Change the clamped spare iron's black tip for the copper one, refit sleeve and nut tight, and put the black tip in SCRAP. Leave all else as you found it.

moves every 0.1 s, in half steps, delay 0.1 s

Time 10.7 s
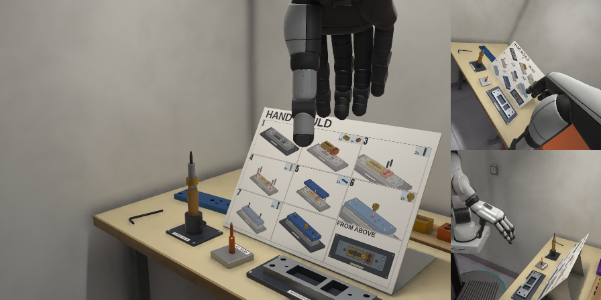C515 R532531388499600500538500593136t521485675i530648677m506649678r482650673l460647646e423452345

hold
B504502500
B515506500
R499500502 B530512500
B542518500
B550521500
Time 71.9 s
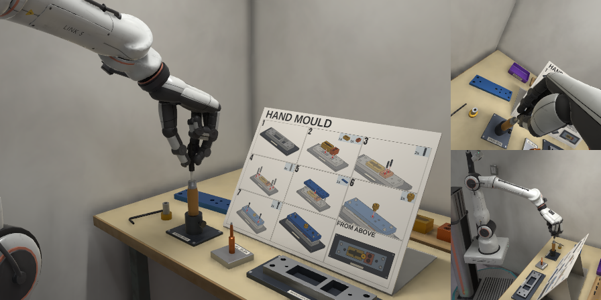C515 R484569493505600504577494564002t521553676i533576678m509577677r486558585l470557577e419488372

R511454551491496492500
R517466579490496488500l500501499
R526480599488494487500r500500499
R534492603488492487500t501505498i499496499r500501498l501500498
R542506600490494486500t501506498m500498499r500501497
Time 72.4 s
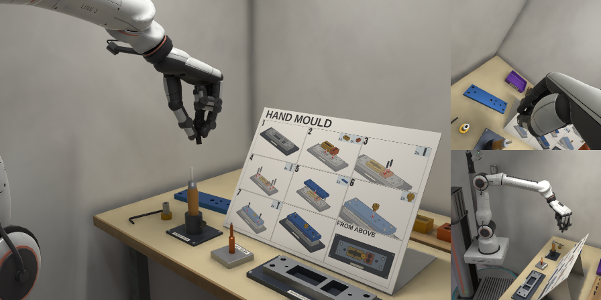C515 R489560511514599494573494568002t522553676i533576678m509577677r486559583l469558576e427488394

R549512598492494486500l500501498
R556518592492492486500r500501498l500501498
R565524587492492486500
R570530577492494486500
R577532571491494484500
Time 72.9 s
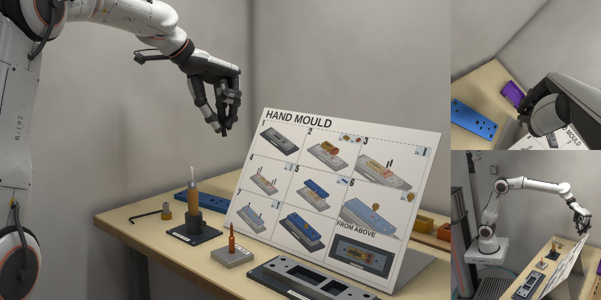C515 R505565536526595484568494573001t522554676i533575678m509577677r486561580l469559573e437498423

R582536566491492484500
R583540557492492486500
R587542548492494486500
R589548543491492484500
R587554535491492484500
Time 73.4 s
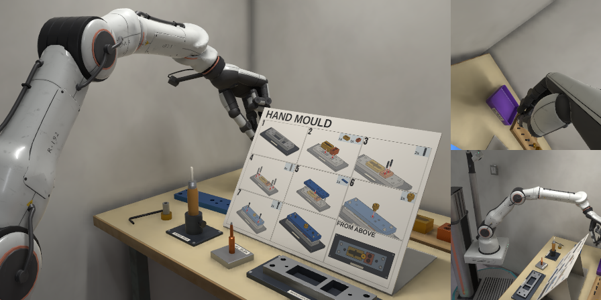C515 R528576552538589475563495578001t522554676i533575678m509577677r486561580l469559573e449517445

R586560529491492484500
R567560522494494485500
R548556513495494489500
R526540505498496492500
R513526500498498494500
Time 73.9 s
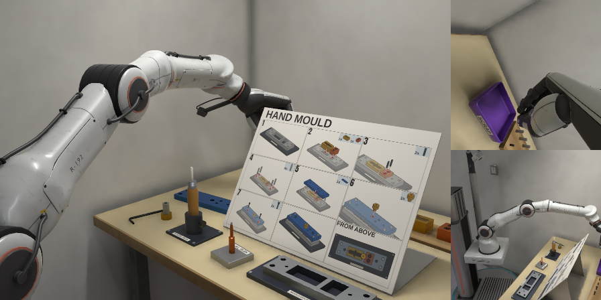C515 R546591559549582470558496581001t522554676i533575678m509577677r486561580l469559573e456533454

R502510499501498496500
hold
hold
hold
R501508498
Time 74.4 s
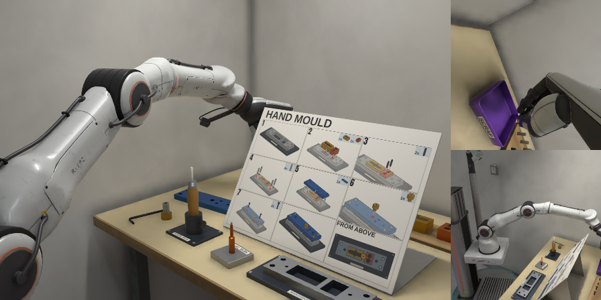C515 R547594559551581470557494582001t522554676i533575678m509577677r486561580l469559573e456532454

R501518498
R499532498t500505499r499501499
R499542498
R499548498
R499546498
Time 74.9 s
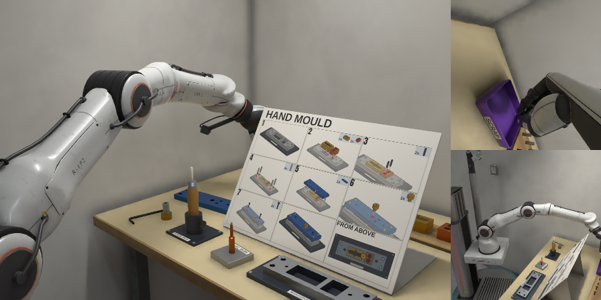C515 R547602559551581470557494582001t521554676i533575678m509577677r485561580l469559572e456534455

R499534498
R499522498t500504499
R499510498t500501500i500499500m500499500
Rt500499500i500501500m500501500
Rt500499500i500502500m500502500
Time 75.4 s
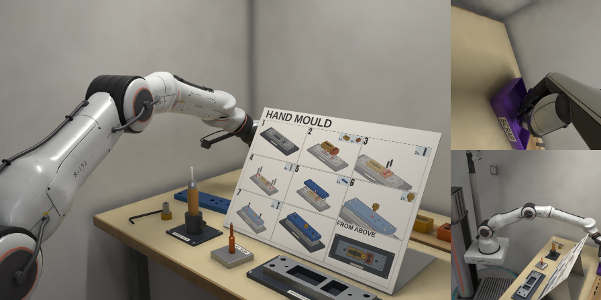C515 R547610559551581470557494582003t521553677i534576678m509577677r485561580l469559572e456536455

Rt500498500i500502500m500502500
Rt500498500i500503500m500503500
Rt500495500i500507500m500506500r500499502l500499502
Rt500492500i500511500m500509500r500500505l500500504
Rr500497508l500499505
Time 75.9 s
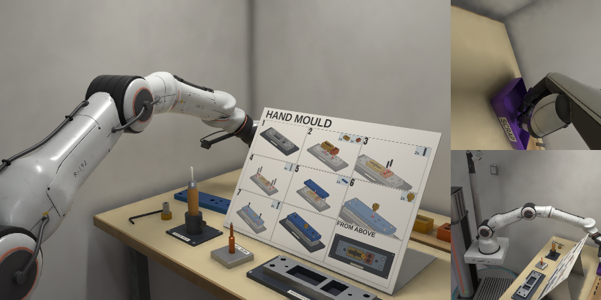C515 R547610559551581470557494582012t521549677i533581678m509583677r485561581l468559573e456536455

Rt500497500r500499504l502497508
Rr501496506
Rr501497505l501499503
Rm500501500r500498505l500500503
hold
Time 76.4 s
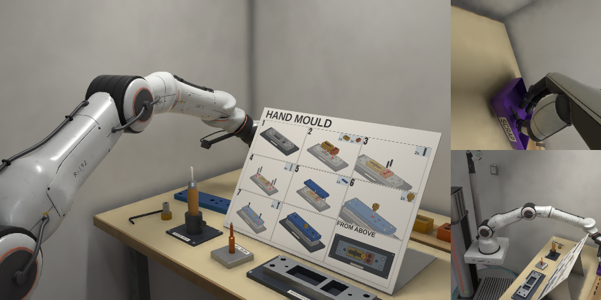C515 R547610559551581470557494582024t521544677i534589678m509589677r486556591l470556582e456536455

Rr500501502
Rr500501502
Rl501500501
hold
hold
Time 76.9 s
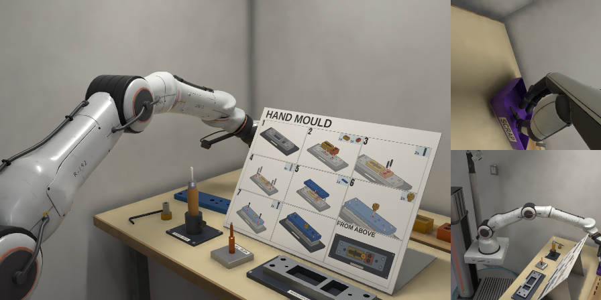C515 R547610559551581470557494582024t521544677i534589678m509589678r486557594l470556584e456536455

hold
hold
hold
hold
hold
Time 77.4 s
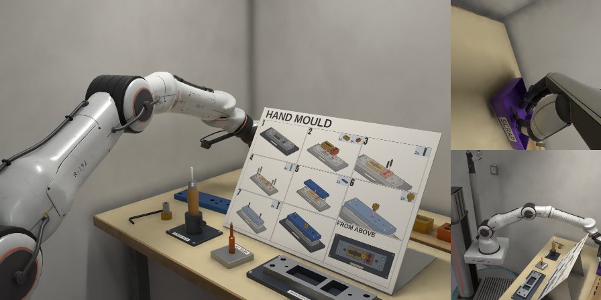C515 R547610559551581470557494582024t521544677i534589678m509589677r486557594l470556585e456536455

hold
hold
R499488498
R499474498
R499452498501500502500
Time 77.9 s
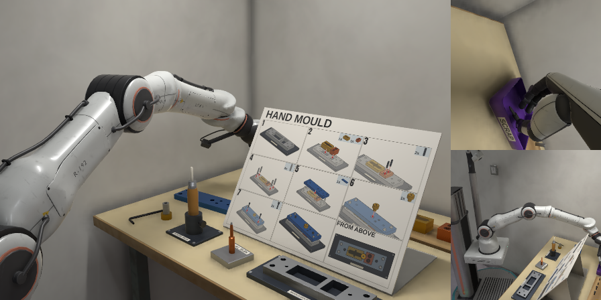C515 R547607559551581470557494582024t521544677i534589678m509589678r486557594l470556585e456535455

R497434497502500506500
R490414493504498507500
R480402487507498508500t500497500i500503499m500502500
R467396480507498510500t500494500i500506499m500506500
R455404474508498512500i500506500
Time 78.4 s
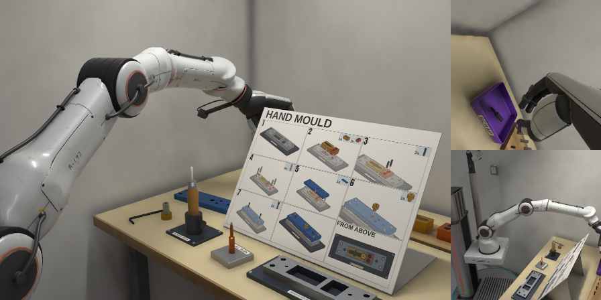C515 R542585557546585475556494583029t521541677i534591677m509592677r486557594l470556585e454524449

R442414467506498513500
R434422461505498511500
R428432454505498511500
R426442446505498511500
R426452438506498513500
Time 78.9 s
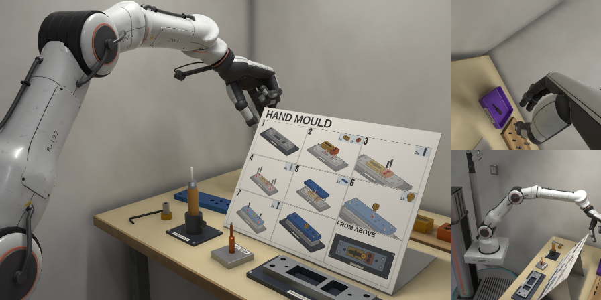C515 R524565546538591482554494584036t521538676i534595678m509595678r486557594l470556585e445505432

R426460430506500513500
R430470424504500513500
R434480417504498513500
R442488407504498513500
R451496404504498513500
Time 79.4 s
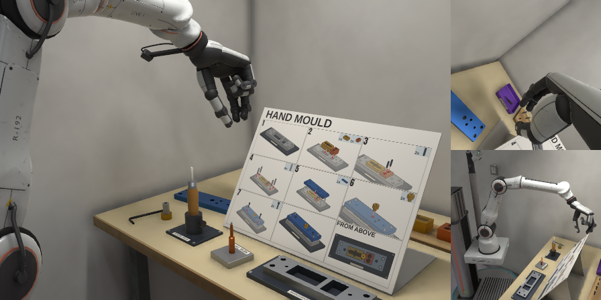C515 R505558526529595489553494585036t521538676i534595678m509595678r486557594l470556585e433491406

R462506399506498513500
R473514393506500513500
R483520392504500513500
R493526390504498513500
R502534393504498513500
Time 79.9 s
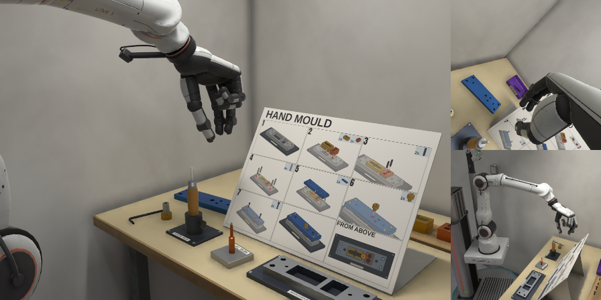C515 R498562498519598496552493585036t521538676i534595678m509595678r486557594l470556585e422487380

R510538397503498512500
R517546401503498512500
R521552407503498512500
R523562414503498512500
R524566424505498509500
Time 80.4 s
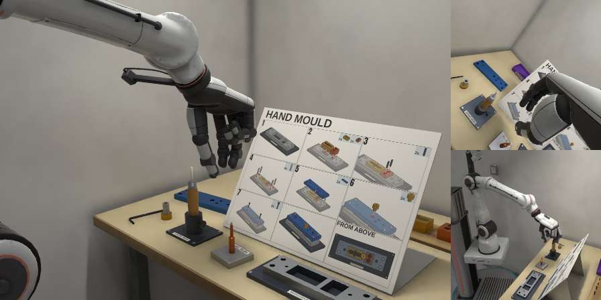C515 R501575472509600502550494586036t521538676i534595678m509595678r486557594l470556585e410489371

R521568442503500510500
R515562465502500508500
R507546481
R502528491501500502500
R501512498
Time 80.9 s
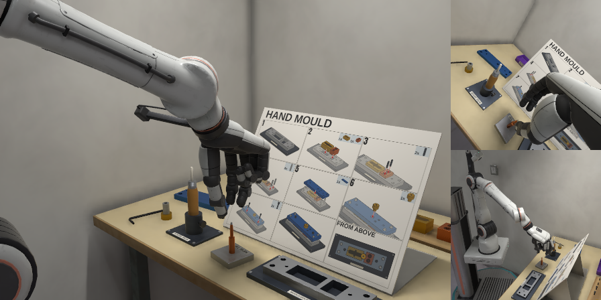C515 R504589463503600505550494586036t521538676i534595678m509595678r486557594l470556585e411489375

hold
R500500500
hold
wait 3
R501500502
hold
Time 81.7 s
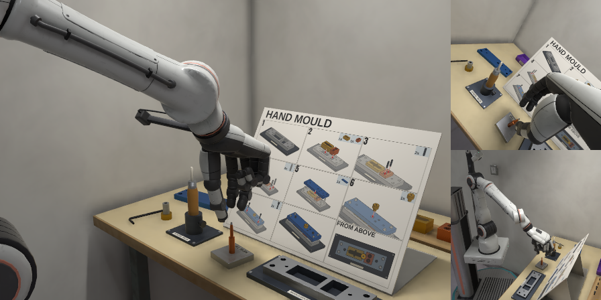C515 R504590463503600505550494586036t521538676i534595678m509595678r486557594l470556585e411488375

hold
hold
R501510498t500505500i500495500m500496500
R503522495
R503536495t500505500i500495500m500496500
R503546495t501500500i500499500m500499500
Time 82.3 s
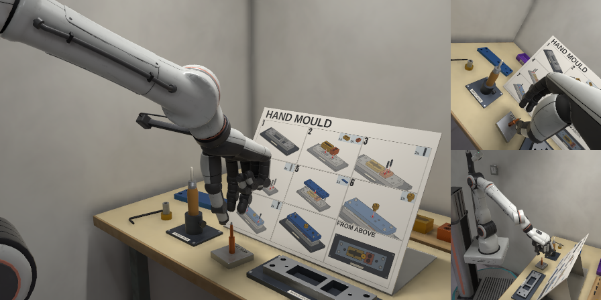C515 R505593463503600505550494586028t521542677i534591678m509592678r486557594l470556585e413488376

R501552498t500503499i500498499m500499499r500500499l500500499
R499550498t500501500i500497500m500498500r500500499l500499500
R500540500t500503500i500495500m500496500r499500500
R500526500t500502501m500497501r500500501
R500512500t500504500i500495500m500496500
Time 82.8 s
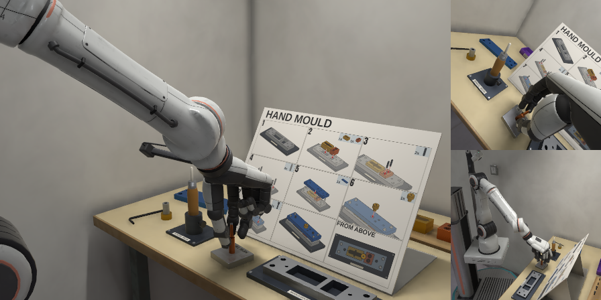C515 R505606462503600505550495586021t522545676i534586678m509588677r486557594l470555585e419487380

Rt500504500i500495500m500496500
Rt500505500i500495500m500495500
Rt500504500i500495500m500496500
Rt500504500i500495500m500495500
Rt500505500i500495500m500495500
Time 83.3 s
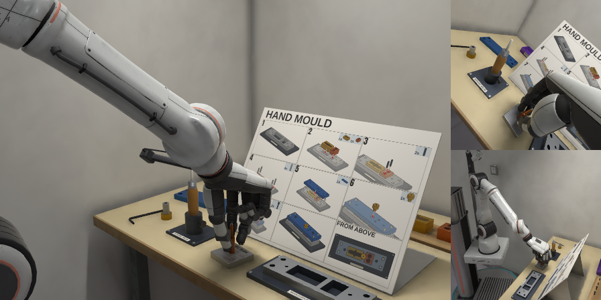C515 R505607462503600505550494586008t522551677i534579678m509582678r486557594l470555585e419487380

Ri500495500m500495500
Rt500499500m500495500
Ri500499499m500495500
Rt500506498i499498499m500499499r500500499
Rt500510498i499498499r500500496l501501497
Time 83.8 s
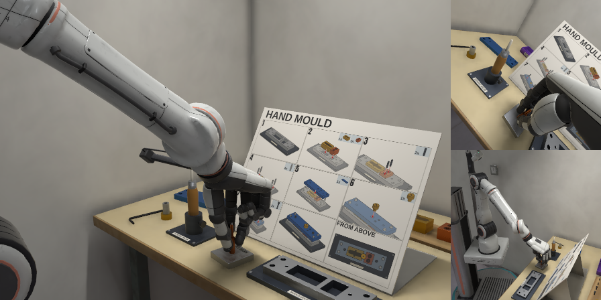C515 R505607462503600505550494586003t522551677i534575678m509575678r486557594l470555585e419487380

R499490498l501501496
R500480500t500507498i499497499r500500496
R502470499i499496499m499497499r500500496l501501496
R500464500t501507498m499496498r500500496
R497454505500502500500i499495498r500500496l501501497
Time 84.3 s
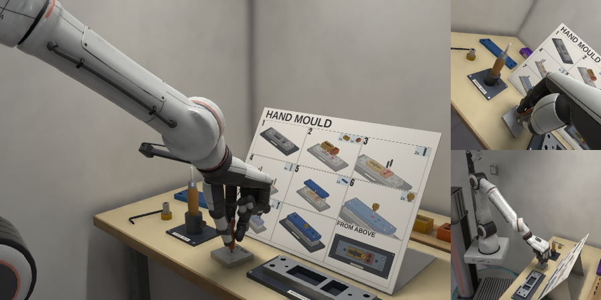C515 R505602462503600505550494586001t521555676i534575678m509578678r486557588l470556579e416488378

R493446510500508500500t501507498r500501496l500501497
R483434521500512500500m500496498r500501496l500501497
R475424534500514500500r499501496l500501497
R469424542499516502500r499501497l500501497
R466426549499518502500
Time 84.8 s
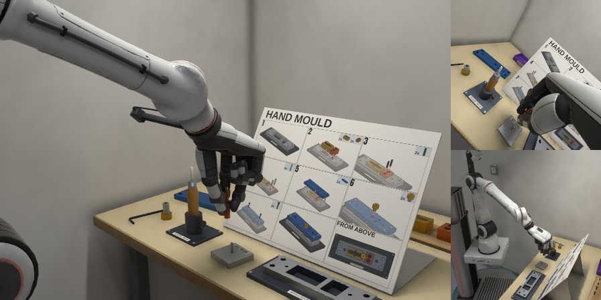C515 R501585468504600505558494581000t522555676i534573678m509577677r486558582l470558575e410489370

R462428555500518500500t500507498r500502498l500501498
R456428563500518500500
R452436566501518502500
R456450563501518502500r499502499
R462472555500516500500
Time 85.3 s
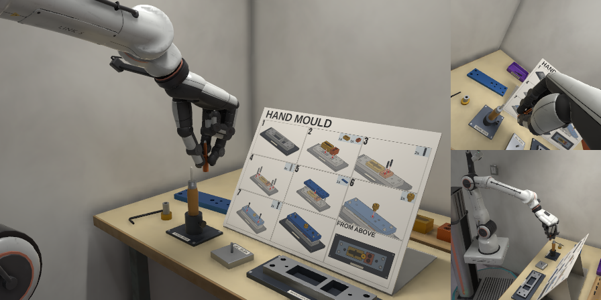C515 R489567484504600504571494570000t522555676i534573678m509577677r486560580l469559572e415489368

R470498542500512500500
R483520526501506502500
R495526510502502501500
R500518500t500505499i499498500
Rt500504499i500499500m500497499r500500501l501499501
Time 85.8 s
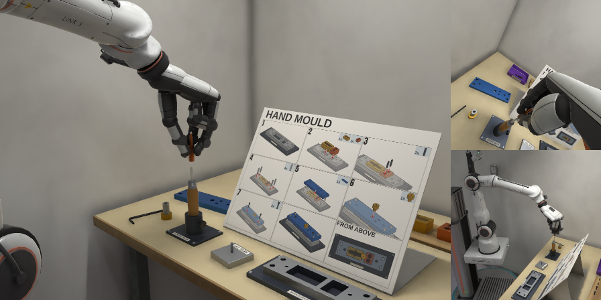C515 R484568493504600503577494564000t522555676i534573678m509577677r485561580l469559572e419488371

R499500498500500500500r500499502l501499502
hold
Ri499498499r500499502l501499502
hold
R501502498
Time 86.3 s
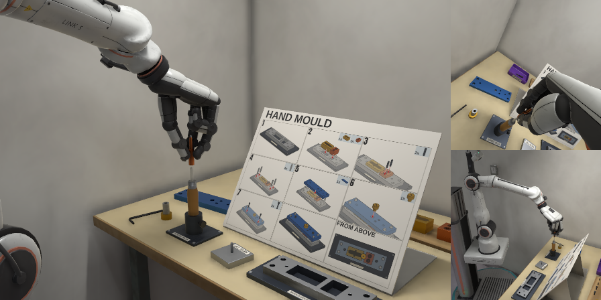C515 R484569492504600503577494564000t522555677i534574678m509578678r486560582l469558575e419488371

R501504498
R501504498
R499506498
R499508498
R500508500
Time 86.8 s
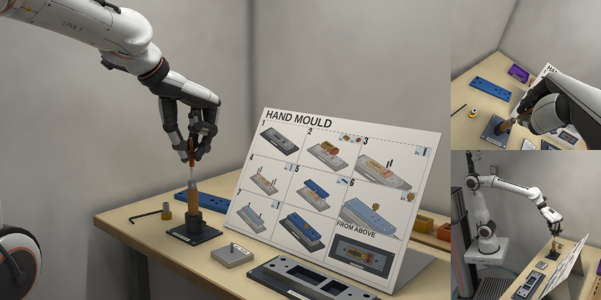C515 R484570492504600503577494564000t522555677i534574678m509577678r486559583l469558575e419488371

R502506499
R500506500
hold
hold
R501498498
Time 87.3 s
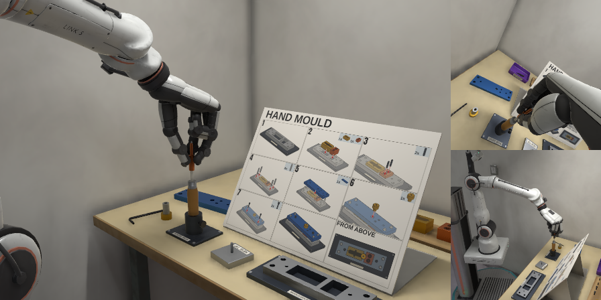C515 R484572492504600503577495564000t522555677i534574678m509578678r486559583l469558575e419488372

hold
R500502500
R500508500
R502516499
R502522499
